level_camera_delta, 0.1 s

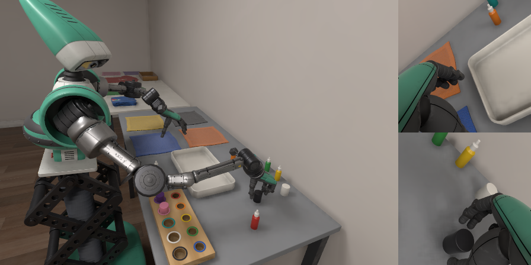R 268 589 700, -1 100 -1, 86 1 51, 52, tips 15 13 125, 23 80 126, 6 81 125, -10 40 66, -21 39 60. L -103 482 995, 0 100 0, -91 0 -42, 96, tips 15 12 123, 21 -106 124, 4 -106 125, -13 -107 122, -28 -104 102. Base. Camera 1446, 2 43 90, 100 -5 0

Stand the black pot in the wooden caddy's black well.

R500501499500500500491t500505500i500495500m500495500r500500500l500500500 L500500500500500500500
